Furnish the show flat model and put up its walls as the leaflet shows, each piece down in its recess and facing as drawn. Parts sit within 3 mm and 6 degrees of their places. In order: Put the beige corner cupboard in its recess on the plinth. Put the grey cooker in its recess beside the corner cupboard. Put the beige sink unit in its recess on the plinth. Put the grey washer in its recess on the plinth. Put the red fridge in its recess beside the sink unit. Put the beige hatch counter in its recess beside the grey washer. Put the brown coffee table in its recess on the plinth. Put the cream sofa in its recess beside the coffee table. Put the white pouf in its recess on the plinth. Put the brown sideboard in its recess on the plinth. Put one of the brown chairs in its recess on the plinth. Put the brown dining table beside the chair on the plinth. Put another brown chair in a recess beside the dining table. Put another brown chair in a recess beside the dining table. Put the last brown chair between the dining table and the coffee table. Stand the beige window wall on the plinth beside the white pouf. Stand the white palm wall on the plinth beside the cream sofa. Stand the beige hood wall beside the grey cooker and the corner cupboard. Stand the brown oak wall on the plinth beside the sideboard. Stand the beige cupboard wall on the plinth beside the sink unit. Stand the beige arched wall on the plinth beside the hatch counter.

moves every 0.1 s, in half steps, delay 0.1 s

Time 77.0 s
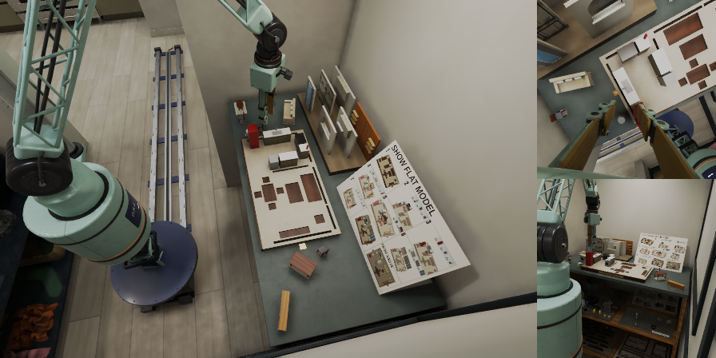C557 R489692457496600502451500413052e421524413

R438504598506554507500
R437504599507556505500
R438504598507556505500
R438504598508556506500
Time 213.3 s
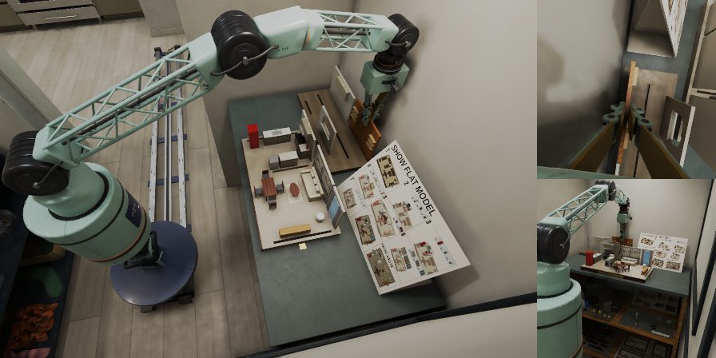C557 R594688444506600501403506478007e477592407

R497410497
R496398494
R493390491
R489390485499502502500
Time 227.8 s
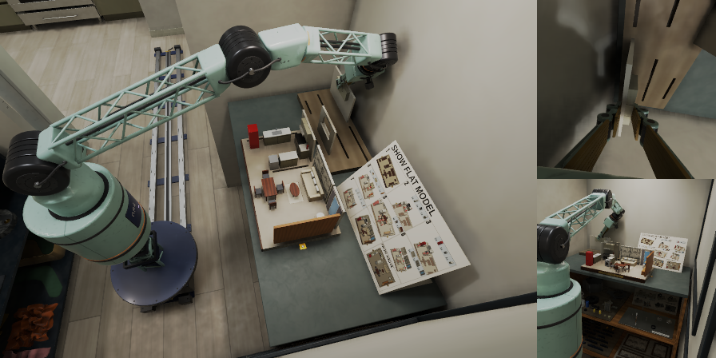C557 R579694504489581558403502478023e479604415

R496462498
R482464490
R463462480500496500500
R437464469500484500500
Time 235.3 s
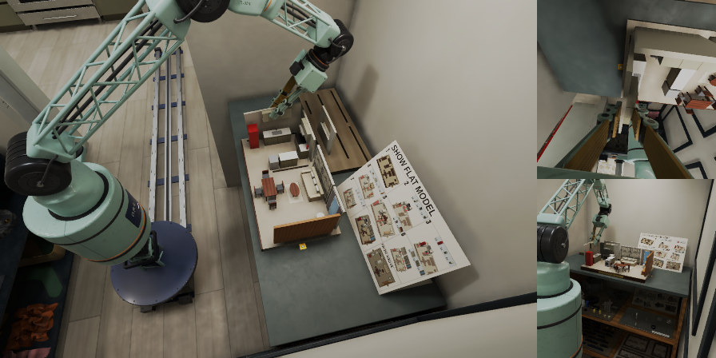C557 R501688453439578487520499402023e459566420

R502508501
R502506501
R504502500
R506498500
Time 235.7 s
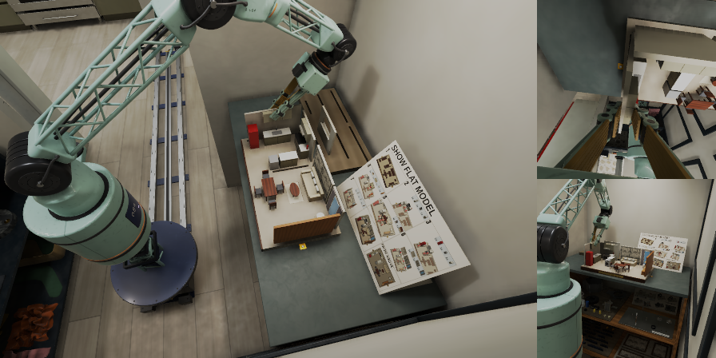C557 R501689453438577487520499402023e460568420

R506500502
R502504501
R498508499
R496510498501500498500
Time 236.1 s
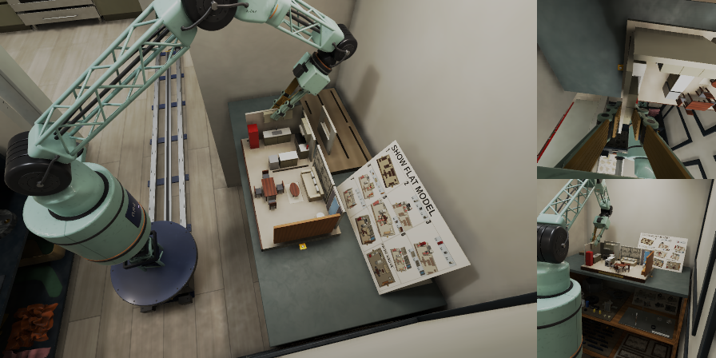C557 R502690453438577487520500402023e460569420

R494510500500500496500
R494508500498500495500
R494508500495500496500
R497510501494500498500
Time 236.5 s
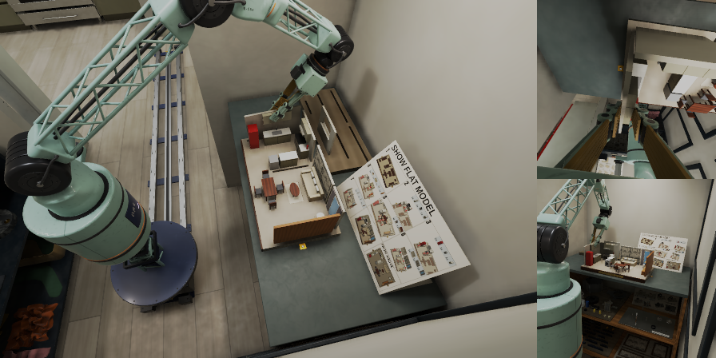C557 R501692453440579487521499402023e459567420

R499512502
R500512500
R501512498
R501500498
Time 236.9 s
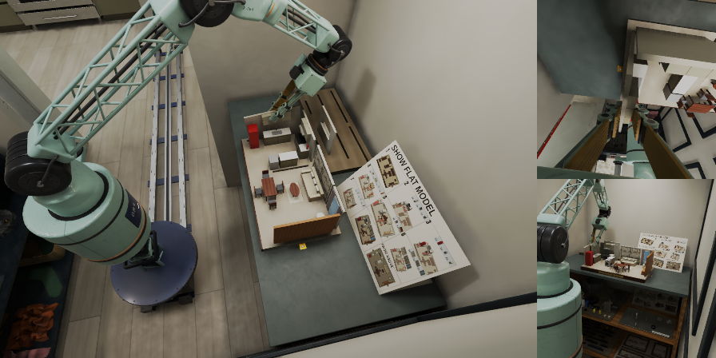C557 R500693454440579485521498402024e459568421

hold
hold
hold
hold
hold
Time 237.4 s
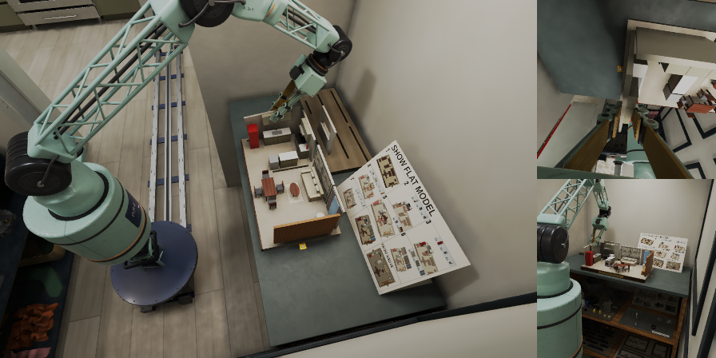C557 R500693454440579485521498402023e459567421

R500486500
R500476500
R501472498
R501482498
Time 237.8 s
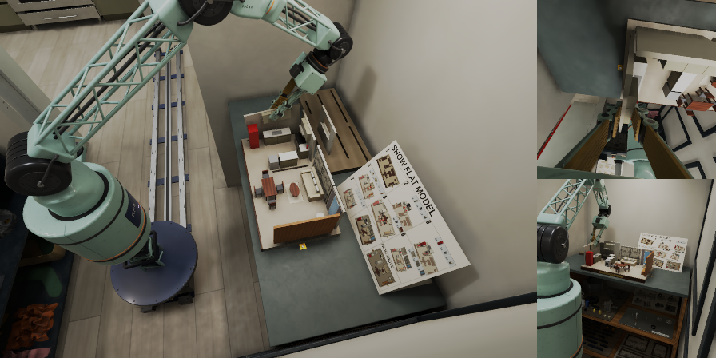C557 R500689454441579486521498402024e458565421

hold
R500496500
hold
hold
hold
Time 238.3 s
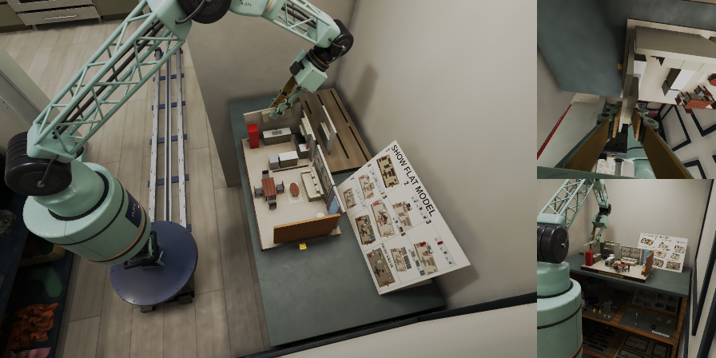C557 R500688454440579485521498402023e458565421

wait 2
R503498499499502502500
R505496498498502504500
R507498499500502504500
R504504500
R503508499
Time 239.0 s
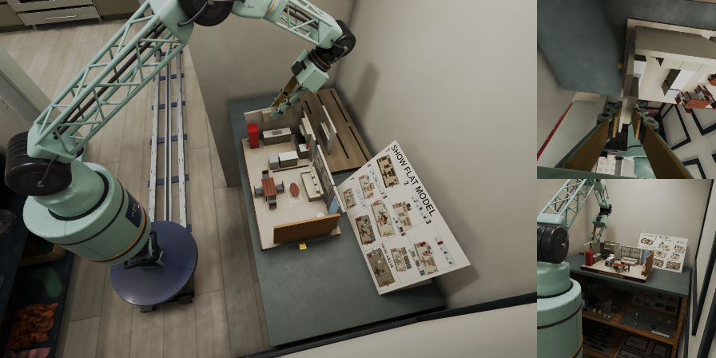C557 R501688454438578486520499402023e459567420

hold
R504502500
R506500502
R506502500
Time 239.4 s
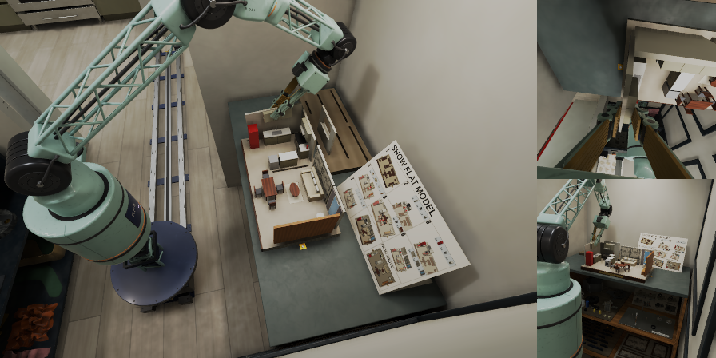C557 R502689454438578486520499402023e460568421

R502504501
R498506499
R496508498
R494510498497500497500
